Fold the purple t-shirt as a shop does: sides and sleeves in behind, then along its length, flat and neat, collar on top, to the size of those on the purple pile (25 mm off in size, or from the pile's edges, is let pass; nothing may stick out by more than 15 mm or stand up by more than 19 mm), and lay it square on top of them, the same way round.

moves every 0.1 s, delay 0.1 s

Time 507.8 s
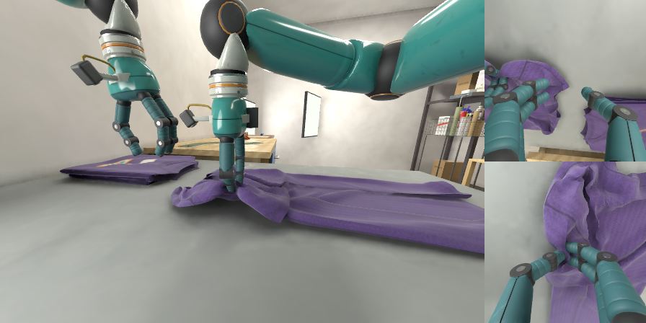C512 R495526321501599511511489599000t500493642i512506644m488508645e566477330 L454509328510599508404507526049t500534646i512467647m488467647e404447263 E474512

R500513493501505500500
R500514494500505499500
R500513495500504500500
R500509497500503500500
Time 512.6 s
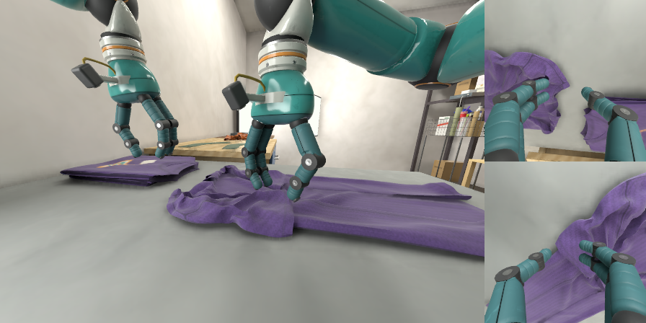C512 R512520308501600502436499577042t500470646i512529646m488529647e583473326 L454510328510599508404507526049t500534646i512467647m488467647e405447263 E474512

R497503499501485500500
R497504499501486500500
R497505498501486500500
R498505498501486499500
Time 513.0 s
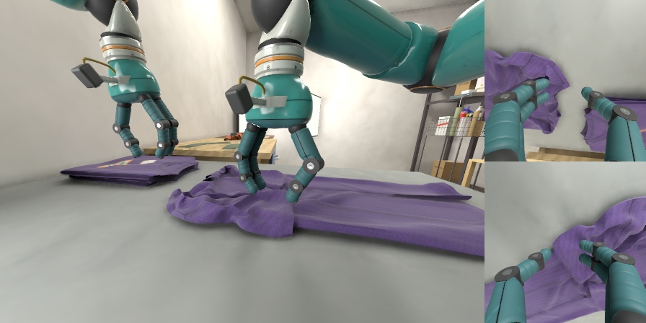C512 R511522307500600503423498563042t500470646i512529646m488529647e582474326 L454510328510599508404507526049t500534646i512467647m488467647e405447263 E474512

R498505499501486499500
R498506499501485500500
R498507499501485500500
R499508500501486500500
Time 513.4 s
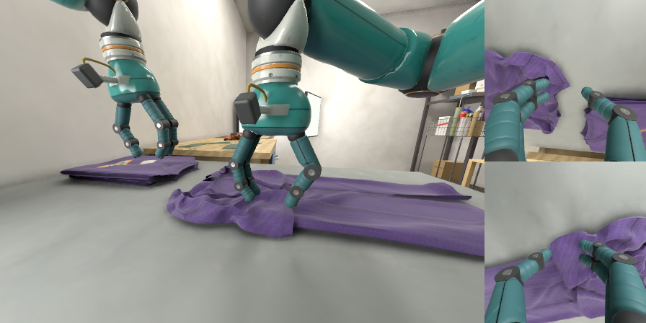C512 R510525307500600505409498542042t500470646i512529646m488529647e580476326 L454510328510599508404507526049t500534646i512467647m488467647e405447263 E474512

R499508500501486500500
R499509499501486500500
R499510499501486500500
R500510500501487500500
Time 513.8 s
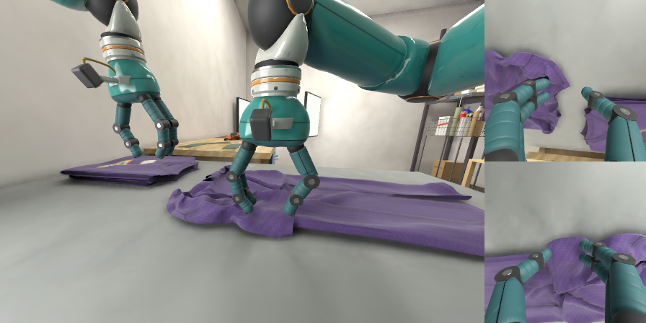C512 R509528307499600506403498525042t500470646i512529646m488529647e580478326 L454510328510599508404507526049t500534646i512467647m488467647e405447263 E474512

R500511500501490500500
R500512500501494500500
R500514500
R500513499
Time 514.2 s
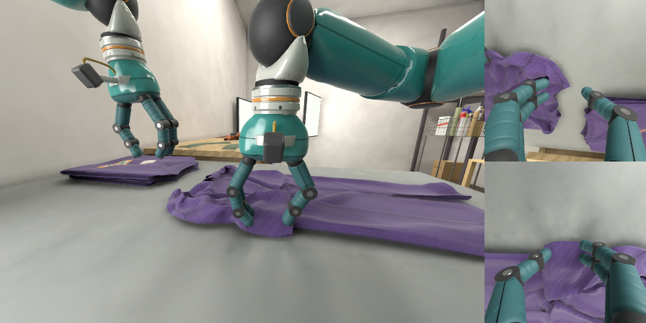C512 R509533307499600508401498512042t500470646i512529646m488529647e580480326 L454510328510599508404507526049t500534646i512467647m488467647e405447263 E474512

R500510500
R500506500
hold
hold
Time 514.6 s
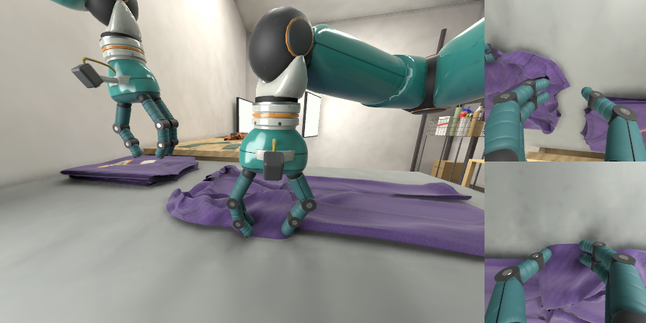C512 R509537307499600508401498513042t500470645i512529646m488529647e581483325 L454510328510599508404507526049t500534646i512467647m488467647e405447263 E474512

hold
R500501500t500506499i500496499m500495499
Rt500512497i500491498m500490498
Rt500517495i500488497m500487497
Rt500515495i500488497m500488497
Rt500508498i500493499m500493499
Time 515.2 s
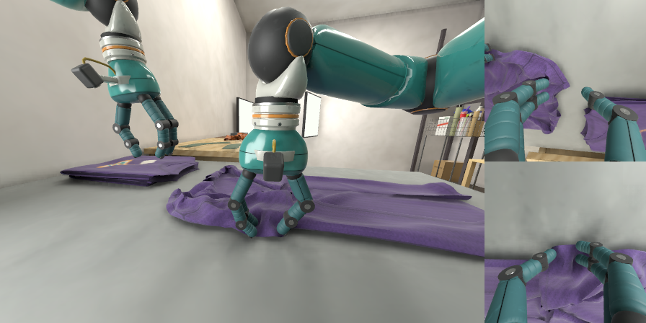C512 R509537307499600508401498513024t500480643i512522645m488521645e581483326 L454510328510599508404507526049t500534646i512467647m488467647e405447263 E474512

Rt500502501
Rt500496503i500501502m500501502
Rt500491503i500505502m500506502
Rt500489503i500507502m500508502
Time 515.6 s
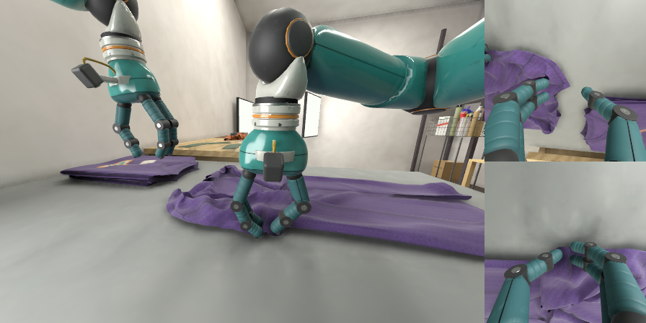C512 R509537307499600508401498513015t500484643i512517645m488516645e581483325 L454510328510599508404507526049t500534646i512467647m488467647e405447263 E474512

Ri500506502
Rt500495502i500504501m500505501
Rt500498501i500501501m500501501
Rt500504499i500497499m500497499
Rt500509497i500493498m500492498
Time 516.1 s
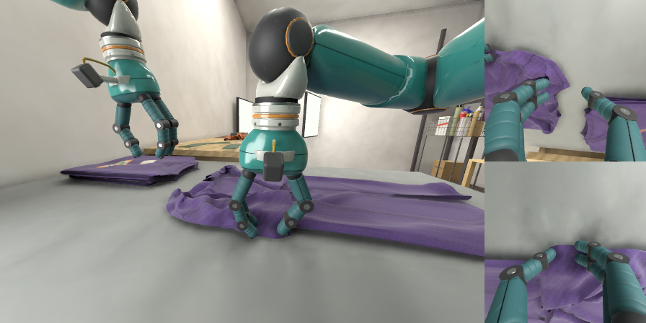C512 R509537307499600508401498513029t500477645i512522646m488523646e581483325 L454510328510599508404507526049t500534646i512467647m488467647e405447263 E474512

Rt500511496i500491497m500491497
Rt500510497i500491498m500491498
Rt500510497i500492498m500491498
Rt500508497i500493498m500493498
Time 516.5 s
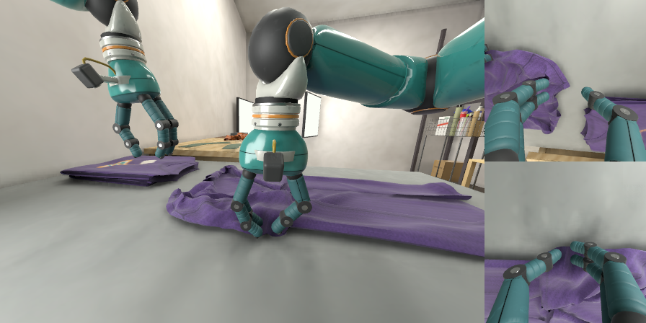C512 R509537307499600508401498513008t500488641i512513644m488513644e581483325 L454510328510599508404507526049t500534646i512467647m488467647e405447263 E474512

Rt500505499i500495499m500495499
Rt500501501i500498500m500498500
Ri500499501m500499501
Rt500501500m500498500
Rt500504499i500497499m500496499
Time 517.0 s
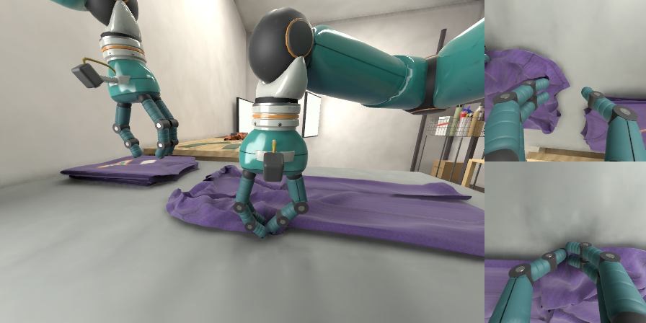C512 R509537307499600508401498513000t500493641i512508644m488509644e581483325 L454510328510599508404507526049t500534646i512467647m488467647e405447263 E474512

Rt500506498i500494498m500493498
Rt500516492i500487494m500486494
Rt500522486i500482491m500480490
Rt500522486i500482491m500480490
Rt500522486i500481491
hold
Rt500522486m500480490
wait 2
R500498500t500523485m500480489
R500495501499499500500i500481490
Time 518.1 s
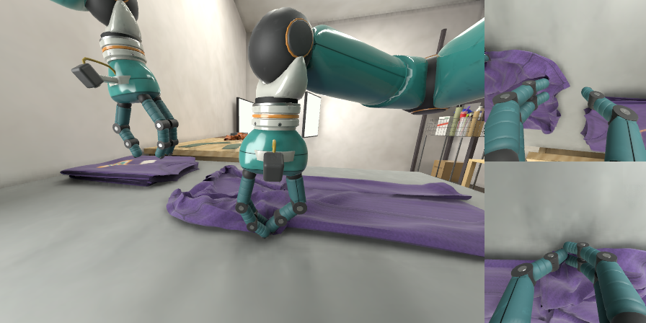C512 R509537307499600508401498513000t500495641i512505644m488506644e581483325 L454510328510599508404507526049t500534646i512467647m488467647e405447263 E474512

R500490502498498500500
R500486504498498500500
R500482506498498500500
R500481507497498500500
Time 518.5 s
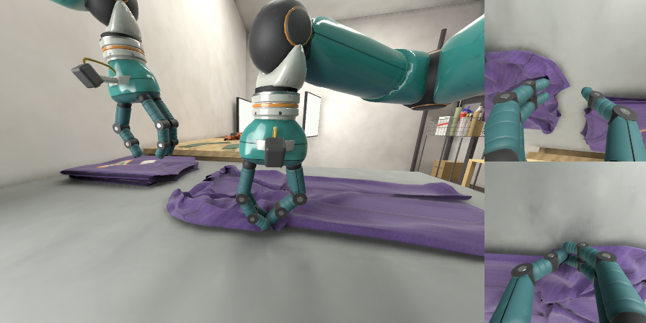C512 R509532308499600505401498510000t500495641i512505644m488506644e582479326 L454510328510599508404507526049t500534646i512467647m488467647e405447263 E474512

R500482508496496500500
R500483510496495500500
R500484511496495500500
R500486512496495499500
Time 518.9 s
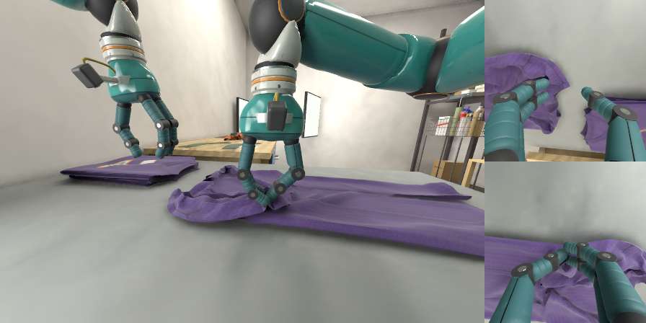C512 R509524311498600500400498504000t500495641i512505644m488506644e583475325 L454510328510599508404507526049t500534646i512467647m488467647e405447263 E474512

R500487514496495499500
R500487516495494499500
R500489517495494499500
R499490518496494499500
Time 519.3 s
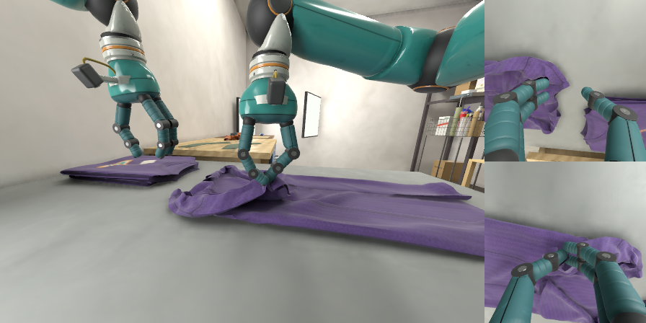C512 R509518317500600492400500496000t500495641i512505644m488506644e583473326 L454510328510599508404507526049t500534646i512467647m488467647e405447263 E474512

R499492517496495500500
R500494514497496500500
R500497510498497500500
R499498506
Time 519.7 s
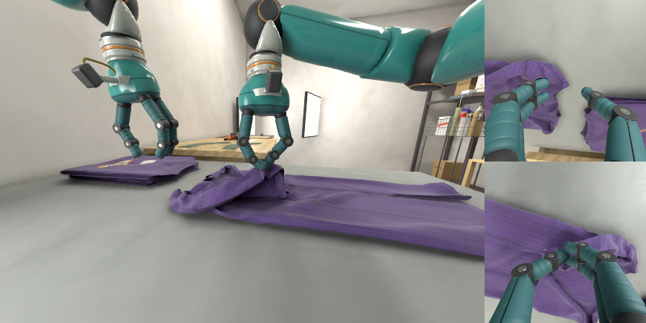C512 R509515323501599487401500490000t500495641i512505644m488506644e582473326 L454510328510599508404507526049t500534646i512467647m488467647e405447263 E474512

hold
R500500501500500499500
hold
hold
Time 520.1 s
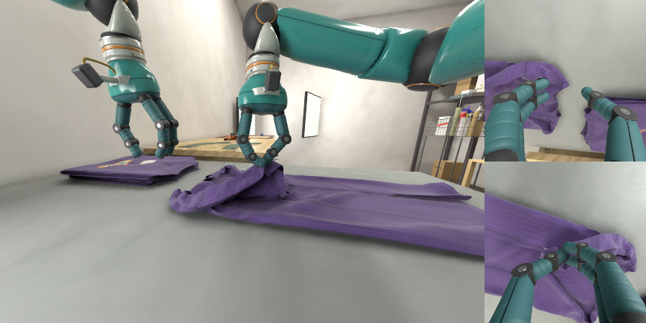C512 R509515325502599486401500488000t500495641i512505644m488506644e581473326 L454510328510599508404507526049t500534646i512467647m488467647e405447263 E474512

hold
R500500502500499500500
R500500505499498500500e501497500
R499500510499497500500
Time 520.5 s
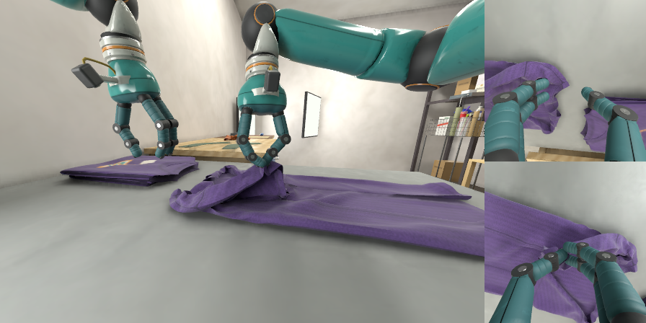C512 R509515325502599486401500487000t500495641i512505644m488506644e581473326 L454510328510599508404507526049t500534646i512467647m488467647e404447263 E474512

R498500515498495500500
R496501519497493499500e489497504
R495501523497492499500e489492504
R495500525497491499500e487494504
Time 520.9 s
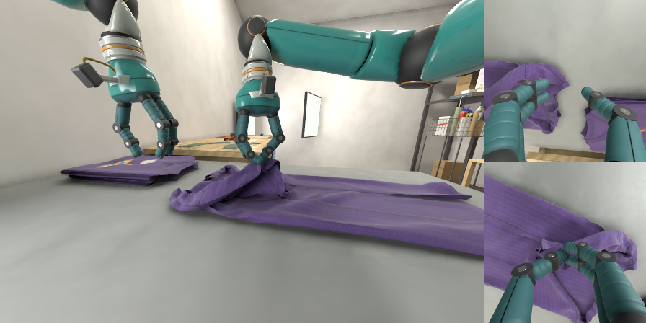C512 R508515332504598483402501479000t500495641i512505644m488506644e578471327 L454510328510599508404507526049t500534646i512467647m488467647e404447263 E474512

R496499525497491500500e485494504
R496500524497491499500e484492504
R496501524498491499500e483490504
R495502524498491499500e483491503
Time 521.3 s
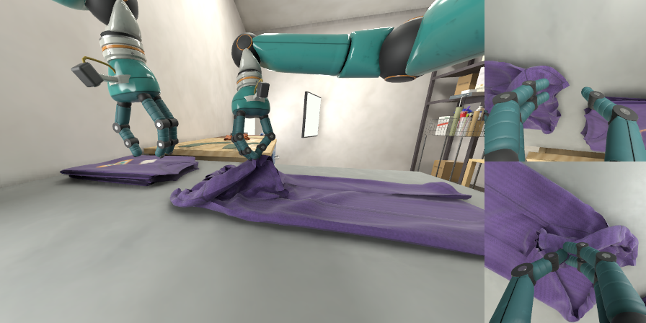C512 R506515344508597478406500465000t500495641i512505644m488506644e570467329 L454510328510599508404507526049t500534646i512467647m488467647e404447263 E474512

R495503523498491499500e481496503
R495506522498492499500e480501503
R495511522498492499500e479501503
R495515522498492499500e476499503
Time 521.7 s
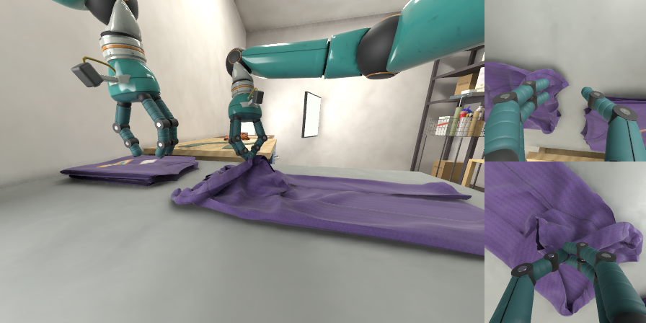C512 R504517352512596476411500455000t500495641i512505644m488506644e564467331 L454510328510599508404507526049t500534646i512467647m488467647e404447263 E474512

R495517521499492498500
R495515517499493499500
R497514513499495499500
R498510509500496499500
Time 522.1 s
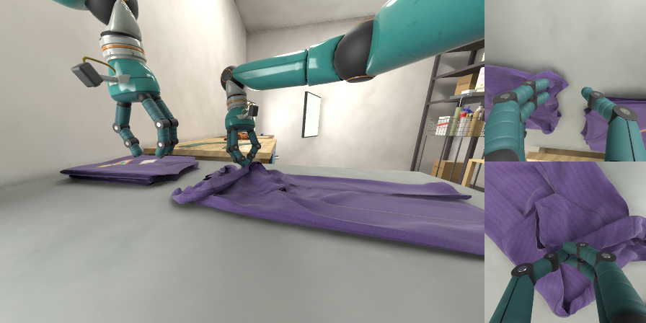C512 R502523360516595474416500445000t500495641i512505644m488506644e554468331 L454510328510599508404507526049t500534646i512467647m488467647e405447263 E474512

R499506505
R499502502500499500500
hold
hold
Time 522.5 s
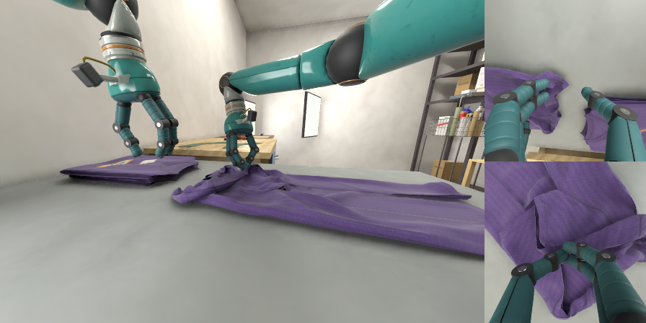C512 R502526362518595475418500443000t500495641i512505644m488506644e550470331 L454510328510599508404507526049t500534646i512467647m488467647e404447263 E474512

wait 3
R499500502
R496500504500499500500
R493501506499497500500
R491501507499496499500
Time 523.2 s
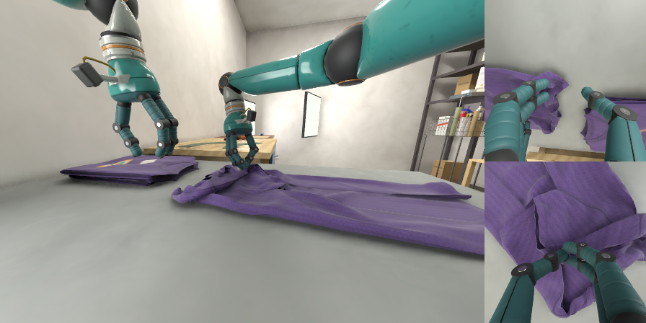C512 R500526364518595475419500442000t500495641i512505644m488506644e547470331 L454510328510599508404507526049t500534646i512467647m488467647e404447263 E474512

R491501507499495499500
R492501507499495499500
R496503505499495499500
R498504504500496499500
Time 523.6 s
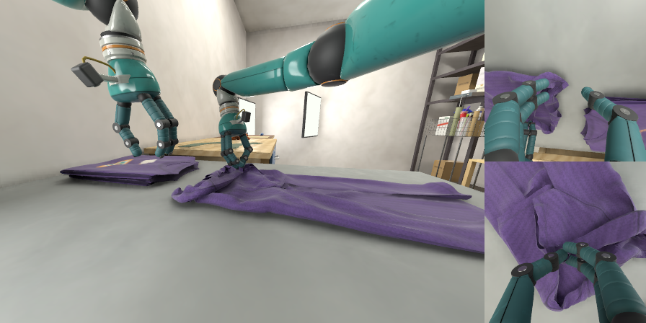C512 R497526366521594474423500437000t500495641i512505644m488506644e538470330 L454510328510599508404507526049t500534646i512467647m488467647e404447263 E474512

R498507503500496499500
R499509502500497500500
R499509501500498500500
R500506501i500482490
